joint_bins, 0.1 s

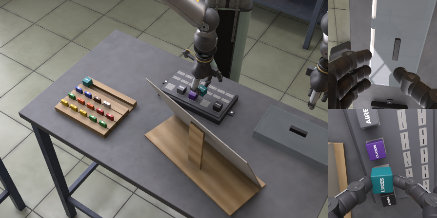R joints 93 20 -118 98 -62 1 24, 482 -86 965, -4 1 -100, -81 59 4, 21, tips 0 -21 144, 23 79 145, 0 19 146, -23 79 145. L joints 104 33 -123 82 -70 16 -70, 587 279 1055, -6 3 -100, 89 -45 -7, 29, tips 0 24 145, 23 -23 147, 0 -23 147, -23 -23 147. Torso joints 892. Base. Camera 1553 -99 2075, -65 -8 -76, -11 99 -1

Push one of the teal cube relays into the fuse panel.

126 124 127 123 130 128 120 13 128 128 128 128 127 128 128 128 128 128 127 128 128 128 128 128 128 128 128 60 128 128 128 128 128 128 128 128 128 128 128 128 128 128 128 128
